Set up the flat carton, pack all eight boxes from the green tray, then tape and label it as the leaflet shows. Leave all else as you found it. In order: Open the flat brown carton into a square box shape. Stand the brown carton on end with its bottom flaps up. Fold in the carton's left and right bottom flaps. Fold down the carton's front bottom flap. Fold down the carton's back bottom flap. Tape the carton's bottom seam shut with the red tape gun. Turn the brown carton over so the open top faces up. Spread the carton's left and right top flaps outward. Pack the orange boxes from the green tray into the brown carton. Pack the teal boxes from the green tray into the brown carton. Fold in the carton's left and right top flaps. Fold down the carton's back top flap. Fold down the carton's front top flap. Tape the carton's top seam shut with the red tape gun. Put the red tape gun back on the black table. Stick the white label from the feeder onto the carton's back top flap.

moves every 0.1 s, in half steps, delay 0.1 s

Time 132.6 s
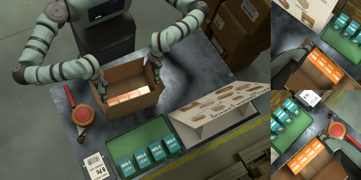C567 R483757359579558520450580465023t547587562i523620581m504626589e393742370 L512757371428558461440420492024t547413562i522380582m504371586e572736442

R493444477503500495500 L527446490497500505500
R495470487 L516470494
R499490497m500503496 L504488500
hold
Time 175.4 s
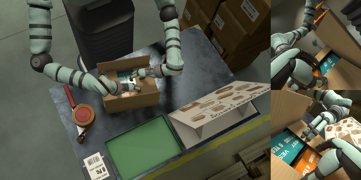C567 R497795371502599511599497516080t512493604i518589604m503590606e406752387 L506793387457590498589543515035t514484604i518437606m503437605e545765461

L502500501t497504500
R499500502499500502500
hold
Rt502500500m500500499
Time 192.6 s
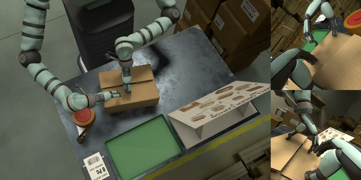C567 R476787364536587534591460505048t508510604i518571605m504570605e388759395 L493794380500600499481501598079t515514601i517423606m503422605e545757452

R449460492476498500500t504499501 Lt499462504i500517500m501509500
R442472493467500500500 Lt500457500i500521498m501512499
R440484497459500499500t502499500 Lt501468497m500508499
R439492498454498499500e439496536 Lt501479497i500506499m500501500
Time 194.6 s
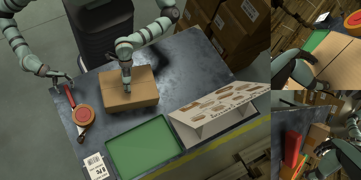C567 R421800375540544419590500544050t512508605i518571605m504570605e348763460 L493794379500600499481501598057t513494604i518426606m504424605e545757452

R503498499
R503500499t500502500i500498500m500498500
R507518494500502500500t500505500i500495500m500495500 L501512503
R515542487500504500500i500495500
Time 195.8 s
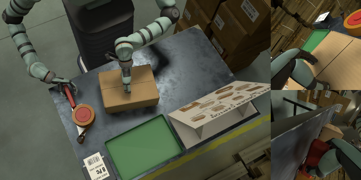C567 R424816373537544418591500541027t513521604i518560605m503561605e356771459 L493794379500600499481501598059t513496604i517425606m504423605e545757452

Rt499495501
Ri500501500m500501500
R501498498
R502498496
hold
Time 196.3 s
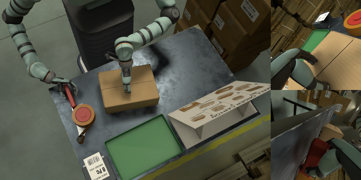C567 R424816373537544418591500541034t513516605i518562606m503563606e356771459 L493794379500600499481501598059t513496604i517425606m504423605e545757452

hold
R501500503t500503500i500498500m500498500
R501502503t500508500i500492500m500492500
R501500503t500513500i500488500m500488500
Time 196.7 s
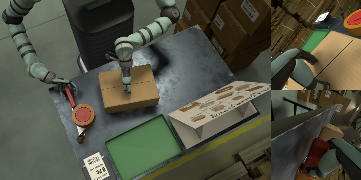C567 R424816373537544418591500541029t513518605i518560606m503560606e356771459 L493794379500600499481501598059t513496604i517425606m504423605e545757452

Rt500505499i500495499m500497499
Rt501514496i500492497m500497498
Rt503527488i499485493m500494496
Rt505535483i499479491m501490496
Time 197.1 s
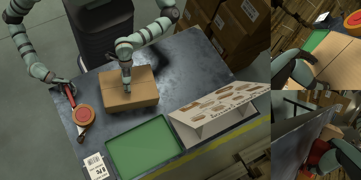C567 R423816373537544418591500541018t513524604i518554605m503555604e356771459 L493794379500600499481501598059t513496604i517425606m504423605e545757452

Rt504533484
Rt504533484i500478491m501489496
hold
R503492499
R504466495t505533483
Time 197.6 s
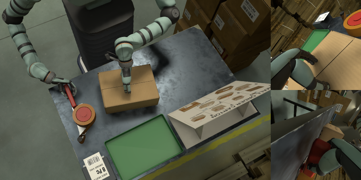C567 R423816373537544418591500541016t512525604i515553605m504554604e356771459 L493794379500600499481501598059t513496604i517425606m504423605e545757452

R507438490e480482491
R510414483
R514398475498500499500
R517394468506500501500
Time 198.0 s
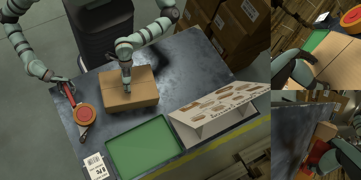C567 R425802370536546419591501541016t512525604i515553605m504554605e349764453 L493794379500600499481501598059t513496604i517425606m504423605e545757452

R520400461515500505500
R524408454524500509500e486448401
R528416449530500512500e502448391
R529426447535500514500
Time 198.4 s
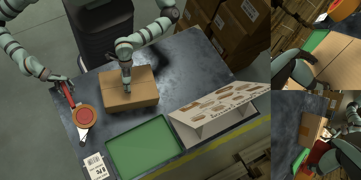C567 R429782361533560427591500541016t512525604i515553605m504554605e345751430 L493794379500600499481501598059t513496604i517425606m504423605e545757452

R528432444537500515500
R527438442537500515500
R528442440536500517500
R529448436535500516500
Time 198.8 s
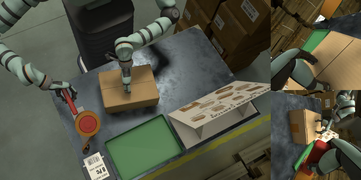C567 R434771350525581446591500541016t512525604i515553605m504554605e351741411 L493794379500600499481501598059t513496604i517425606m504423605e545757452

R534456432535502514500
R536466426537500515500
R537476420535500516500
R539480419535500516500
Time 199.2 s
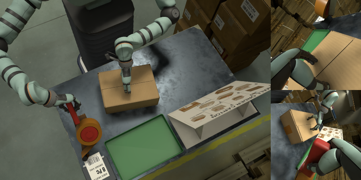C567 R440762334511597477591500541015t516525604i515553605m504553604e376728386 L493794380500600499481501598059t513495604i517424606m504422605e545757452

R538474427531500514500t499533483i502478490
R528456453518500508500
R515444481505498503500
R506460496500498500500
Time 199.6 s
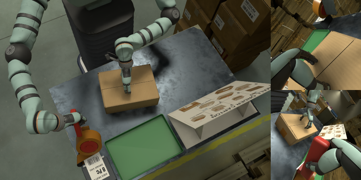C567 R446758322502600497591500541015t517525604i515554605m504552604e397719377 L493794379500600499481501598060t513498604i517426606m504423605e545757452

Rt497533483
hold
hold
R499500513
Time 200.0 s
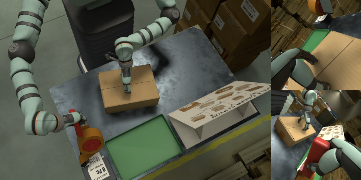C567 R447753321501600498591500541015t514526604i516554605m504554605e400715377 L493794379500600499481501598060t513496604i517425606m504422605e545757452

R491504524t500532484m499489495
R484508535497500497500
R481512546494498495500
R475522563488494488500
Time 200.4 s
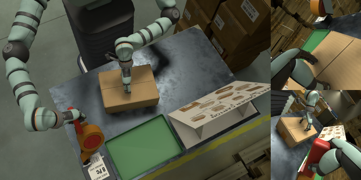C567 R445755325501600497591500541016t510526604i516554605m503555605e391719379 L493794379500600499481501598060t513497604i518425606m504423605e545757452

R470534579483490484500e395556555
R468546584478492481500
R467554582472494480500
R466558579469496481500
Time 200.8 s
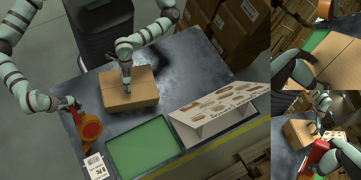C567 R439763340511598485589497546016t509526604i516553605m502555605e369729390 L493794379500600499481501598060t513497604i517425606m504423605e545757452

R468562575467498481500
R470566570466500482500
R473570563466500482500
R476572557464500481500e461560603
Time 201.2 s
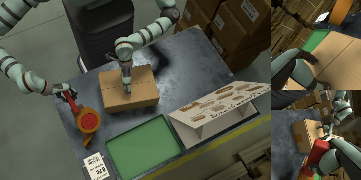C567 R431780357525588459588497548016t509526604i516553605m502555605e348740415 L493794379500600499481501598060t513496604i517425606m504422605e545757452

R476572553464502483500
R478574547464504483500t507532485m501486494
R483578541464504483500
R487580534462504482500
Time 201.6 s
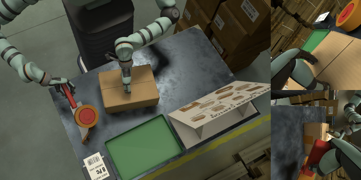C567 R426794366533573440588498547016t508526604i516553605m502556605e344751432 L493794379500600499481501598060t513496604i517424606m504422605e545757452

R489578528463504485500
R494570523466504487500
R496556518473502487500
R499530511484502492500
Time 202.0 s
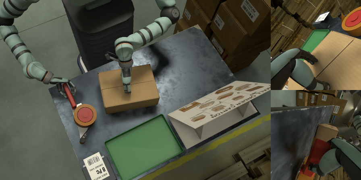C567 R423813372539549422590500544016t509525604i516553605m502555605e353769456 L493794379500600499481501598060t513496604i517424606m504422605e545756452

hold
hold
hold
R503502499t502518494i501489496m501494497
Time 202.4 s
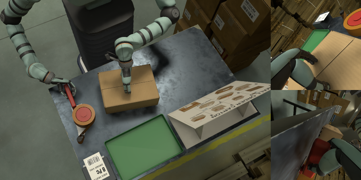C567 R423815373539545419590500543016t511525604i516553605m502554605e355770457 L493794379500600499481501598060t513496604i517424606m504422605e545756452

R503504499t499500500i500499500m500499500
Rt499499500i500501500m500501500
Rt499499500i499501500m500502500
Rt499499500i500502500m500503500
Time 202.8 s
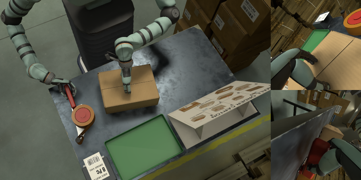C567 R423816372539544419590500543020t512522605i516555605m502555605e355770457 L493794379500600499481501598060t513496604i518424606m504422605e545756452

Rt499499499i500503500m500503500
Rt500493499i501507500m500506500
Rt501494500i501505500
Rt502496500i502503500m501503500
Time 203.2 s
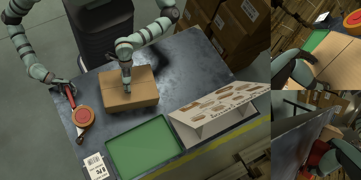C567 R423816373539544419590500543025t511520604i516558605m502559605e355770457 L493794379500600499481501598060t513496604i518424606m504422605e545756452

hold
Rt501504500i501498500m501498500
R504498500500506500500t500509500i500492500m500492500
R506498501500512500500t500511500i500489500m500489500
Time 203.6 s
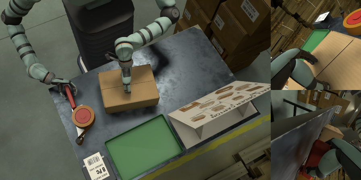C567 R423816372537544419591500542026t513520604i517559605m503559605e355771458 L493794379500600499481501598060t513496604i517424606m504422605e545756452

R505498503500510500500t500506500i500494500m500495500
Rt501509498i500495498m500499499
Rt503523491i500487494m501495497
Rt505534483i499479490m501490495
hold
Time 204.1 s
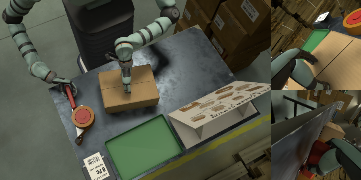C567 R424816373534544417593500538017t513525604i518554605m504555605e356771459 L493794379500600499481501598060t513496604i517424606m504422605e545756452

Rt504533483i500477490m500488495
hold
hold
hold
R504466495498500499500
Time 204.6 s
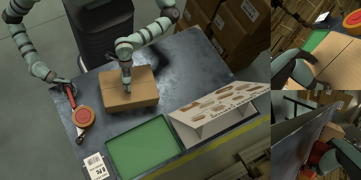C567 R424817373534545417593500538016t512526604i514554604m503554604e356771459 L493794379500600499481501598060t513496604i517424606m504422605e545756452

R507434490
R512412483e468468474
R514398478500500500500e467462463
R515394472508500502500
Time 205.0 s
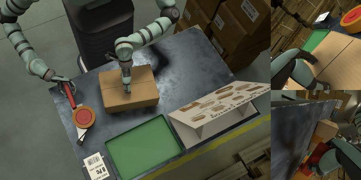C567 R425802370533545417593500538016t511526604i514554604m503555605e348763453 L493794379500600499481501598060t513496604i517424606m504422605e545756452

R516398465515500505500
R518406460524500509500
R519414458534502511500
R520422456538502513500
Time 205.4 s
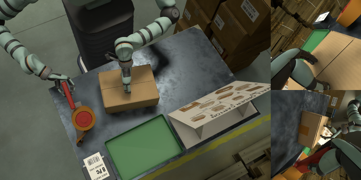C567 R428782362530559425593501538016t511526604i514554604m503555605e344750432 L493794379500600499481501598060t513496604i517424606m504422605e545756452

R521432455540500514500
R521438455540500514500
R522442453540500514500
R521450450539500516500
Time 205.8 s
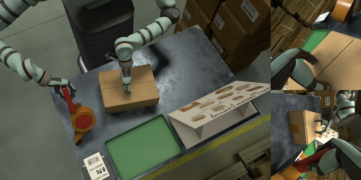C567 R432769352521582447593500538016t511526604i514554604m503555605e350736409 L493794379500600499481501598060t513496604i517425606m504423605e545757452

R522458446537502515500
R527466437538502513500
R531472428537500515500
R533474427535500514500
